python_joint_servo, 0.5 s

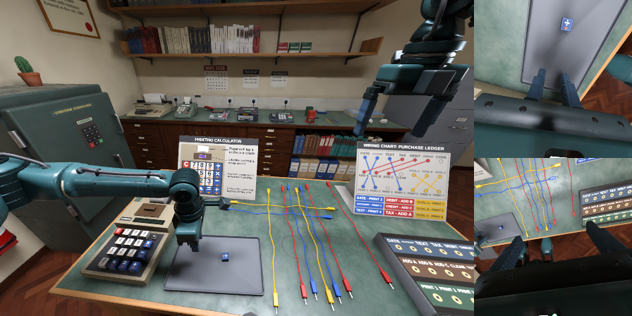R joints 142 43 -121 79 -56 104 -149, 463 -295 1198, 0 0 -100, 0 -100 0, 110. L joints 93 42 -103 119 86 -80 -8, 379 139 883, 0 1 -100, -100 -8 0, 27. Torso joints 366. Base. Camera 119 7 1318, 86 6 -51, 7 -100 0
right.servo_j([2.479, 0.747, -2.117, 1.387, -0.977, 1.813, -2.609])
right.gripper.move(0.110)
left.servo_j([1.617, 0.729, -1.794, 2.078, 1.502, -1.392, -0.138])
left.gripper.move(0.027)
torso.move(0.366)
base.move(0.000, 0.000, 0.000)

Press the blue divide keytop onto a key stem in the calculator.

right.servo_j([2.478, 0.749, -2.117, 1.389, -0.977, 1.812, -2.608])
left.servo_j([1.532, 0.470, -1.810, 1.945, 1.439, -1.340, 0.052])
